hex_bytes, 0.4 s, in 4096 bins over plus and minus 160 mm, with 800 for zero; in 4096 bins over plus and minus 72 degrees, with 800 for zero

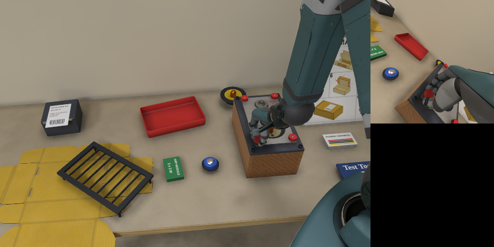R 192 692 653, 0 100 0, -21 0 98, 17, tips 15 30 124, 24 62 126, 6 62 125. Base. Camera 839, -2 69 72, 100 3 0

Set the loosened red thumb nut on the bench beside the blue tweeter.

8008017BD800800800FC28008008008008008008017F37FD800800800
